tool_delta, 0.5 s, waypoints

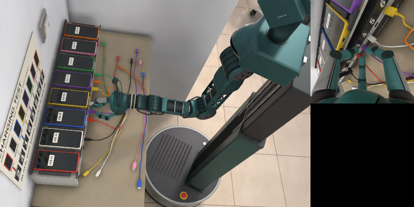R -54 1135 574, -75 66 4, 66 75 -2, 20, tips 0 -19 153, 16 9 153, -16 9 153. Base. Camera 1228, 15 87 47, 99 -17 0

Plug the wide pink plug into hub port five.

R409531458536458470503t500499500i501500500m498501500 B500500500
